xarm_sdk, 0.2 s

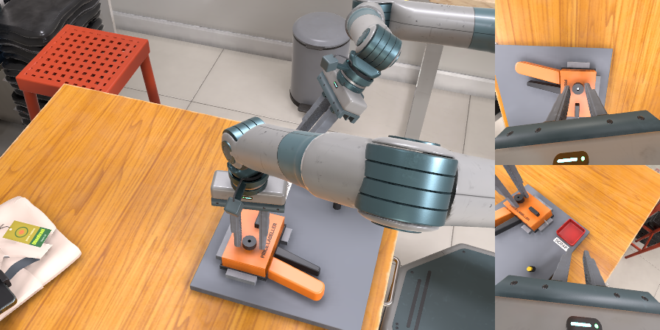R 542 107 104, 45 33 -83, 59 -81 0, 28. L 555 371 72, 0 0 -100, 97 24 0, 36. Camera 283 1009 1006, 27 -63 -72, -93 -38 -2
right.set_servo_cartesian([542.5, 107.1, 104.2, 179.9, -34.1, 36.1])
right.set_gripper_position(183)
left.set_servo_cartesian([554.7, 370.8, 71.8, -179.9, -0.1, 103.9])
left.set_gripper_position(240)

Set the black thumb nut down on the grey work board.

right.set_servo_cartesian([542.6, 107.7, 104.0, 179.9, -34.1, 36.1])
left.set_servo_cartesian([555.6, 373.6, 72.3, -180.4, -0.3, 81.0])
